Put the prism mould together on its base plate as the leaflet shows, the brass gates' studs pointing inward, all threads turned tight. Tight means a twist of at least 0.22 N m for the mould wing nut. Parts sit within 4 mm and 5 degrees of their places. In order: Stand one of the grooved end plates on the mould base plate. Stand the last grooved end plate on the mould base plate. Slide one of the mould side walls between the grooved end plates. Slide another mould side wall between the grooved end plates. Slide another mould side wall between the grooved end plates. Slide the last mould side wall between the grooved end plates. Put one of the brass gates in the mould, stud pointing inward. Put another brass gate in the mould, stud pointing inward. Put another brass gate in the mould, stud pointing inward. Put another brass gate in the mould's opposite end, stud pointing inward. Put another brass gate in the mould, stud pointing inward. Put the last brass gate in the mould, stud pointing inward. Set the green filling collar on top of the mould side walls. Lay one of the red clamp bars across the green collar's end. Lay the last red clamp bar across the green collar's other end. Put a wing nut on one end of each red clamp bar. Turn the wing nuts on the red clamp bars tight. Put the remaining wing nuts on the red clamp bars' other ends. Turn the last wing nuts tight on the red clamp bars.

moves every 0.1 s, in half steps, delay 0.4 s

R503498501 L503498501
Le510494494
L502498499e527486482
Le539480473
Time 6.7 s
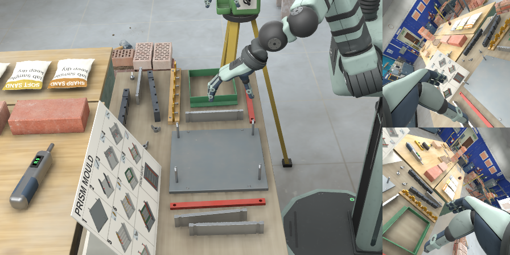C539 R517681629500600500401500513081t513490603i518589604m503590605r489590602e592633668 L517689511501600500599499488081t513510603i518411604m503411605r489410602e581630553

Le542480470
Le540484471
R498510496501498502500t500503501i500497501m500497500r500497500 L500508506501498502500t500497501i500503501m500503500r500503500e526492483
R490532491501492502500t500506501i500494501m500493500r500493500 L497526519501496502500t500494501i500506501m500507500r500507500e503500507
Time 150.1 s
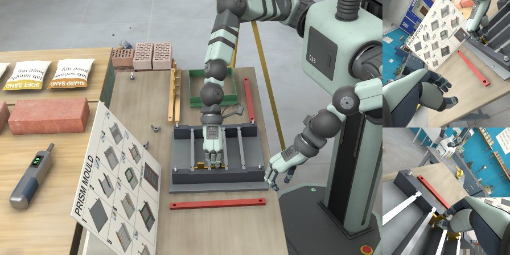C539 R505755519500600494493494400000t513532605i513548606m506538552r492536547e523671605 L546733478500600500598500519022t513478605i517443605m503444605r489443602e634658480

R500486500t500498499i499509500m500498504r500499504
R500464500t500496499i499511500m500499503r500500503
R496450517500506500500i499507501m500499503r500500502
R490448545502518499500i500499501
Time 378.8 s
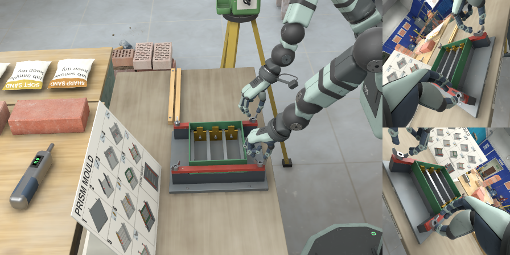C539 R537743565501600500407501463022t512522604i519556606m506557605r492534555e587639606 L538742512501600500592499460022t513478604i520443605m506444605r492467555e588637471

R502498499500394500500i501501500 L503502501501394497500
R503500497500394500500 L504502498499392498500
R503500497500394500500 L503500497499394498500
R503500497502420499500 L503500497500420500500
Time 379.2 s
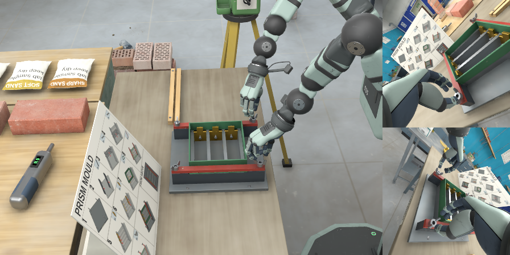C539 R537742564500600500446500416022t512522604i519556606m506557605r492534555e587645619 L538742512500600500598500522022t513478604i520443605m506444605r492467555e586637489

R504498498502464499500 L502500499500462500500
R506498498
R506496500500500500500
R504498498
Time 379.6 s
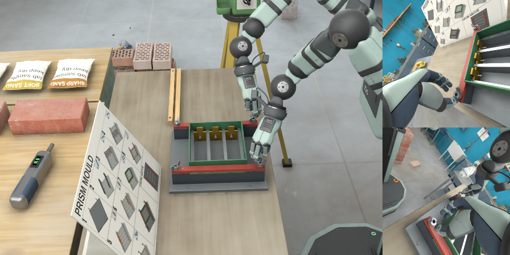C539 R537742565500600499521500402022t512522604i520557606m506557605r492534555e579651615 L538742512500600500554500584022t513478604i520443605m506444605r492467555e584643506

Ri500499500 L501500497
R499510498500496500500 L498502496500480500500e477518492
R501524497500490500500i500498500m500499500 L500500496500448500500
R501532497500488500500t500501500 L503510497502446499500i500501500
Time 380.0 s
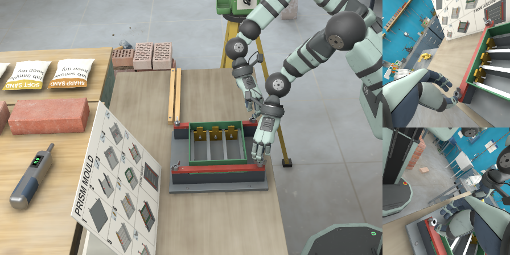C539 R537742565500600500537500407022t512522604i520557606m506557605r492534555e577652612 L538742513500600500539500592022t513478604i520443605m506444605r492467555e583645509

R502532499500488500500i500498500 L503524497500472500500i500500501
R504522500500500500500t500504500i500495500m500496500 L503532497t500499500i500501500
R504508498501522502500t500505500i500493500m500495500 L504532498t500494499i500503499m500503499
R504500498501536502500m500495500 L504522498500510500500t500499500i500503499m500501500
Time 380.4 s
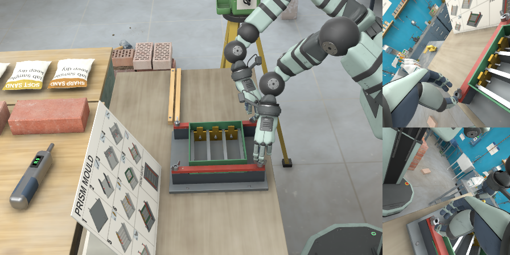C539 R537746565500600500541500409021t512522604i520555606m506556605r492534555e575654611 L538742512500600500517500599022t513478604i520443605m506444605r492467555e579649509

R502498499500540500500t500505500i499499499m500495500 L504508498500526500500t500497500i500505500m500504500
R502500499500558500500t501505498i499495498m500498499 L502502499501538502500t500498501m500503501
R502500499500584500500t502512496i498492497m499495497r500500498 L502498499501540502500i500504500m500504500e505486485
R500498500500602500500t503518493i498489496m499492495 L503498501500556500500t500496500i500499500m500499500
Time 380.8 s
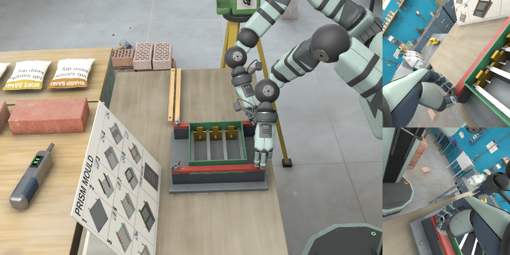C539 R537750565500600500538500408015t512525604i521552606m506553605r492534555e573656610 L538748512500600500510500599019t513476604i520445605m506444605r492467555e576654510

R500498500500606500500t503513496i498493498m499494497r500500497e529480523 L503498501500580500500t500496499i499503499m500502499
R501498497501604502500i498492498 L502498499501596502500t501490497i499506498m500505498r500499499
R501498497501604502500r500500498 L502498499501600502500t501489496i499509497m499508497r500500497
R501498497501580502500t504514495r500500498 L500498500501600502500
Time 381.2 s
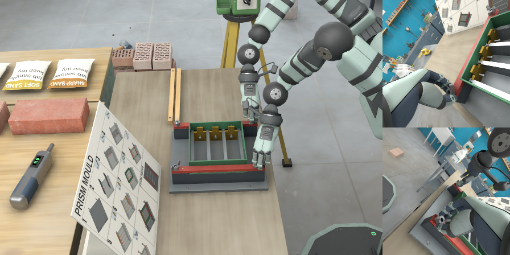C539 R537750565500600500495500400012t511526604i520550606m506551605r492534555e578653617 L538749512500600500533500594014t513474605i520448606m506447605r492467555e577652508

R499498498499538503500t504516494i499491496m500493497r500500498 L499496498501600502500r500500498e496486396
R501498497498532501500t505518494i499490496r500500498e495494476 L499496498501596502500m500506498r500500498e497494380
R501500497499558498500r500500498 L497496499500590504500t500488496r500500498e509492399
R501500497502582499500i498492497r500501498e486488413 L499494498500586504500i499506498r500500498e516492429
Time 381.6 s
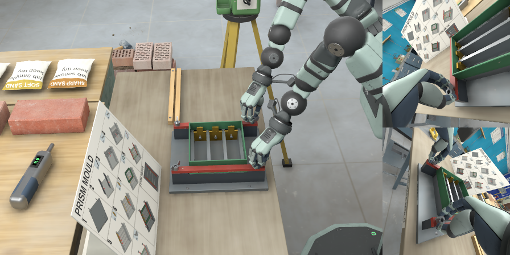C539 R537750565500600500422500438011t511527604i520550606m505551605r492534552e583647616 L538750512501600499588500547011t513471604i520449605m505448605r492466553e580645500

R503500497500590500500e474506416 L498494496499586503500t501485495r500500498e513496441
R501500497500594500500e474514409 L497496497498588501500t501483494i498507498m500505498r500500498
R501500497500600500500r500501499 L497498497498594501500t500482493i498509497m500506497r500499498e493528425
R500500496502604499500 L498498496501600502500m500505498
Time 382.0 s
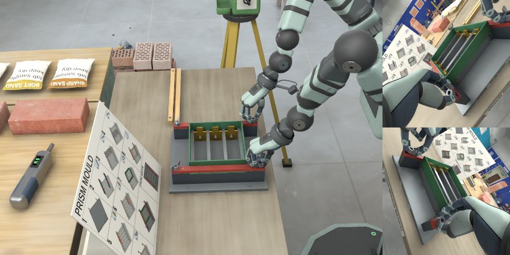C539 R537750565501600500405501469011t511526604i521549605m506550604r492534549e583644608 L538750512501600500598499480010t513473604i520450605m505450604r492466551e580642479

R500500496500608500500 L498498496499604503500
R501500497500610500500 L497498499498604501500r500499499
R501502497500608500500t507517494i498492497m499493497r500501499 L498500501497602499500
R501502497500604500500t506514496i498493498m499494498 L500500500498604501500
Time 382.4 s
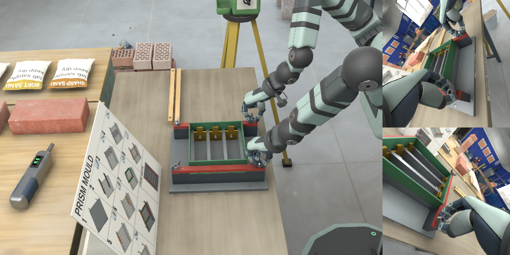C539 R537750565500600500404500528010t511527604i520549605m506550604r492535548e579645588 L538750512501600499572499431010t514472604i520450605m505451604r492466548e582644465

R503502497499576498500t502505499i499497499m500498499r499500500 L500500500498604501500t498484494r500499499
R503500497499538498500t500499500i501500500m501500500r500499501 L502500499496598500500t498487495i498508497m500505498r500499500
R503488497499502498500m501500500 L503500501496572500500t499495499i499504499m500502499r499500500
R503476497499478498500t500498500i500500499m500500499 L503498501497540499500t500501500i500501500m500501500r500501500
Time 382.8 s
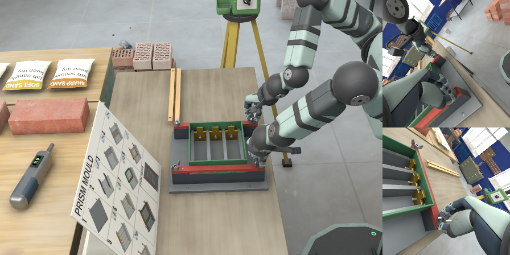C539 R537750565499600500461500592009t510528604i520549605m505551605r492536547e576651572 L538750512500600500496500400009t514471604i520449605m505450605r492464547e577650462

R504466498500466500500i499501499m500500499 L504488498500502500500t500501500i501500500m500499500r500501500
R504466498500458500500t500497500i499504500m500502499 L504474498497476499500t500501500i500499500
R503476501500436500500t501496500i500507500m500504500r500499503 L504464498497464499500t500501500m500499500
R503490503499412498500t502497500r500499504 L503464501499460498500t500503500i499498500m500497500
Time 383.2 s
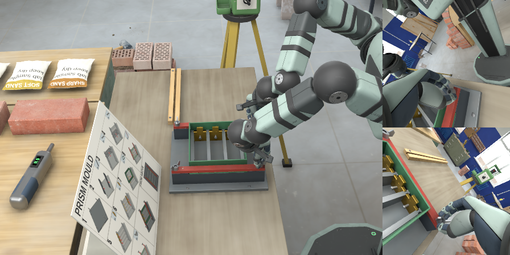C539 R537748565500600500481500598013t510527604i521550606m506553606r492535548e575655568 L538749512500600501441500419010t515472604i520448605m505450605r491464547e570656472

R502498504499398498500i500503500m499502501r500498505 L501476502500436500500t500504500i500497500m500496500r500500501
R502498504498396501500r500499505 L501490502500408500500t499504500m500496500r500501504
R501498502498396501500t501499501 L502496499502394499500r500501504
R503498501498396501500 L503498501502394499500t499502500m501498500r500501505e539472473
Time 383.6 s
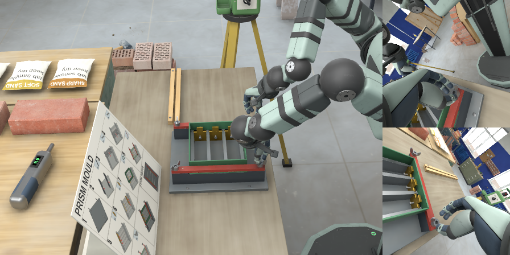C539 R537743564500600501443499582019t510524604i520554605m506555604r492535549e580647572 L538744512500600500455500411013t514473604i520447606m505449605r491465547e573652470

R502498504500398500500e514500619 L501498502502394499500t499501500r500501505
R500500506500400500500t501500500r500500501e524498592 L500496504500396500500
R500498504498400501500e521504573 L502496504500398500500
R499496503498400501500 L502498504502398499500e510470572
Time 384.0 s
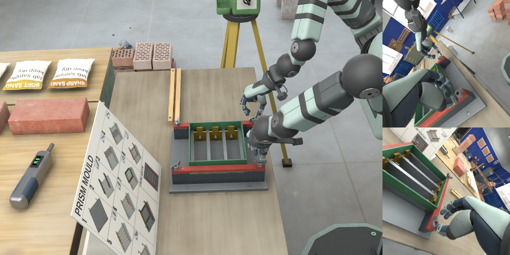C539 R537743564501600500402501520022t512522604i520556605m505557605r492533555e584640589 L538742512500600500520500402021t514477604i520444606m505444605r492466551e581646462

R499496503499404503500 L502500506502402499500e497488566
R499498503500406500500 L502500506502404499500r500500501e483502565
R500500500500404500500 L503500503502402499500e472514574
R499500498500400500500 L503500501502396499500e477516596
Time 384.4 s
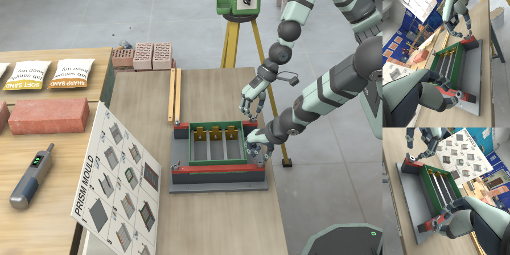C539 R537743564501600500414501449022t513522605i520556605m505557605r492533556e588640609 L538742512501600499582499443022t513478604i520444606m506443605r492467555e587639466

R502500499500396500500 L503502501501392497500
R504500500500394500500 L503502501499390498500
R504498498500406500500 L503500501499388498500
R503498497500446500500 L504502498501388497500
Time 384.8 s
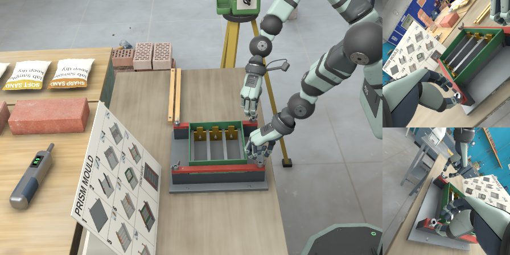C539 R537743565500600500459500409022t513522605i520556605m505557605r492533556e586647620 L538742512501600500600499502022t513478604i520444606m506443605r492467556e585638480

R503500497500482500500 L503502497501402497500
L504500498500444500500
hold
L504498498500498500500
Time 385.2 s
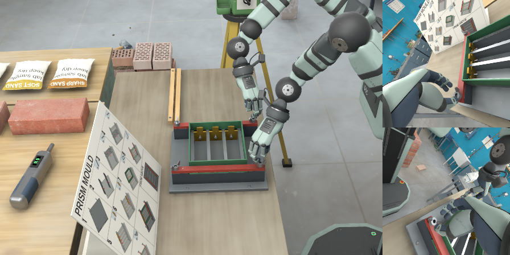C539 R537743565500600500531500405022t513522605i520556605m505557605r492533556e577652613 L538742512500600500568500574022t513478604i520444606m506443605r492467556e583642501

hold
hold
R501514497502496499500t500501500 L500514496m500501500
R502528499502492499500i500499500m500499500 L500528496500502500500t500499500i500501499
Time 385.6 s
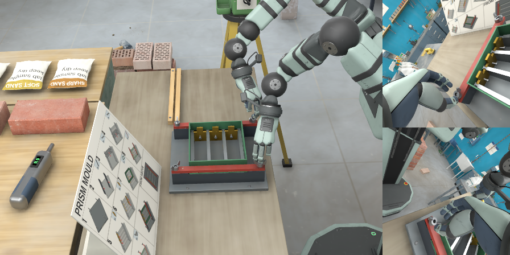C539 R537743565500600499539499408022t513522605i520556605m505557605r492533556e576653612 L538742513500600500528500596022t513478604i520444606m506443605r492467556e580648507

R501534497500490500500t500504499m500498499 L502534495t500497500i499503499r500500499
R501528497t500509498i499497500m500496499r500500498 L503532497500504500500t500492499i499505499m500503499r500500498
R504516498500510500500t500503500i500498500m500497500r500501500 L504520498500518500500t499498500i500503500m500503500r500499500
R504506498500530500500i500496500m500496500 L504504500501532502500t500502500i500503500m500504500r500500501
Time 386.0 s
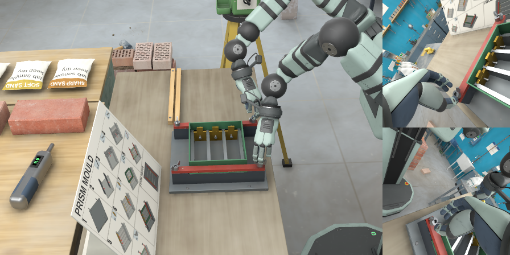C539 R537745565500600500541500409022t513522605i520556605m505556605r492533556e576653611 L538744512500600500528500596022t513478604i520444606m506444605r492467556e579649508

R506498498501540502500t500497500i500501500m500496500r500500501 L504496498501538502500i500503501m500504501
R504498498501544502500t500498500i500501500m500496500 L504498498501544502500i500504500m500500501
R502498499500566500500t500503499i500499500m501500500 L502498499501568502500t500496499i500501499m500502499
R500500500500592500500t501510498i500495499m500497498r500500498 L500498500500592500500t501489497i499504498m499504497r500500498e507472448
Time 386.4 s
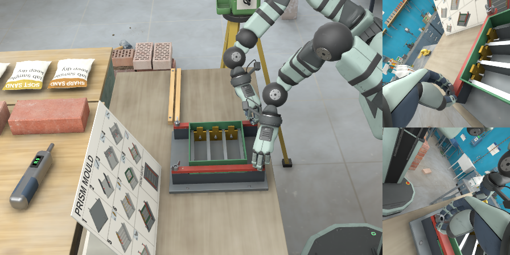C539 R536750565500600500541500409015t513527604i520554605m505553605r492534555e573656610 L538750512501600500534500594015t513474604i520448605m506446605r492466554e577652508

R500498500500604500500t501512497i499494499m500496498 L501498502501604502500t501483495i499507497m499507496
R500498500500604500500t502508498i499497499r500500497 L500498500501604502500t501487496r500500497
R501498497501600502500t502508498i499498499 L499496498499600503500t501491498i499506498m500504499
R501498497501596502500t502510498i500496499m499494498r500500498 L498496496500596504500r500500498e509488401
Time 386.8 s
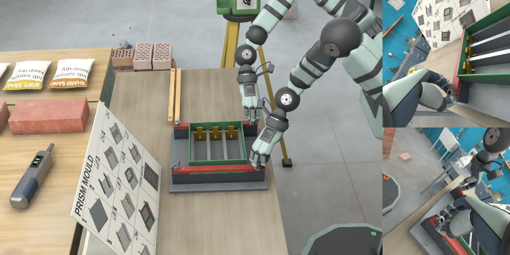C539 R537750564500600500496500400016t512525604i520553605m506552605r492534556e577654616 L538750511500600500573500569014t513475604i520448605m506448605r492467556e579647504

R501498497500592500500t502513496m499493497r500500498e496476443 L498496496500592504500t501490497r500500498e518488423
R501500497498590501500t503515496i500495499r500500498 L498494496499592503500t501487496i499506498m500504498r500500498e513500421
R501500497500590500500t503517494i499494498m500492496r500500498e484488407 L498496496498592501500t500485495i499507498m500504498r500500498
R500500496502590499500r500500498e473506414 L498498494498592501500m500505498r500500498
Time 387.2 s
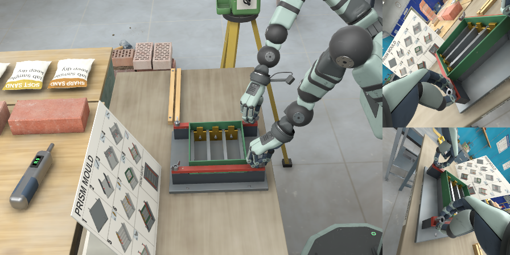C539 R537750565501600501429501429013t512526604i519551605m506552605r492534552e583648618 L538750512501600500600499501011t513473604i520449605m505450604r492466553e579643486

R500500496501592502500r500500498e474516405 L498498494500594500500t500484494i499509497m500505498r500499498
R499500498501600502500t504516494r500501498 L498500496498600501500i499511496m500505498r500499498
R501500497500604500500 L499500498498604501500t498485494
R501500497500606500500 L501500497498608501500
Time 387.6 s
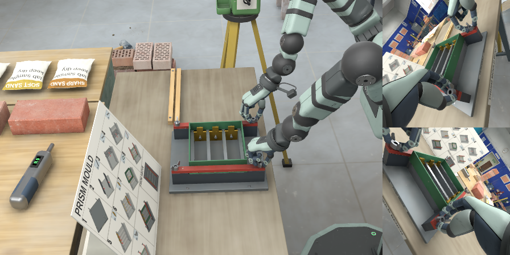C539 R537750565501600500401501488011t511527604i520550605m505551605r492534550e582643603 L538750512500600500579499439010t514472604i520449605m505451604r492466550e582643468

R501500497500608500500 L502500499498610501500r500499499
R501500497500608500500t505516494m499492497r500501499 L502502499497608499500
R501502497499604498500t504512496i499496498m499494498 L504502498496604500500t499489496i497509497m500505498
R501500497499572498500t501504499i500498499m500498499 L504500498496574500500t500496499i499503499m500502499
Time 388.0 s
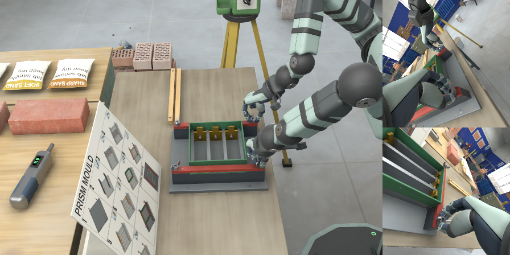C539 R537750565500600500417500556010t511528604i520550605m506551604r492535548e578646582 L538750512500600500517500402009t514471603i521448605m505451604r492465548e579649460

R503498497499536498500t500499500i500501500m501500500r500499501 L503498497497536499500t501500500i500499500m501500500r500501501
R503486497500500500500t500499500m501500500 L505488496497500499500t500501500m500499500
R503474497500476500500t501499500i500501500m500501500 L505474496497474499500t500501500i501500500m500499500
R504464498500464500500t500499500i500501500 L505464496499464498500i500500499
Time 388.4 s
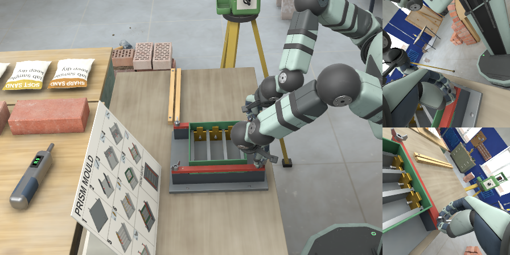C539 R537750565500600500477500597010t511528604i520550604m505551605r492536547e575654569 L538750512499600501446500416009t513471603i521448605m505450604r492465547e571655469

R504466498499456498500t500496500i500504500m500502499r500500501 L506464498499456498500t500503500i500498500m500498500
R503480501499434498500t501496500m500503500r500499504 L503478501499432498500i500497500
R502492504500410500500i500504501r500499505 L501490502499406498500t500504500i499498500m500496500r500501503
R502498504500396500500t502498501r500499505 L501496502501392497500t499503501r500501505
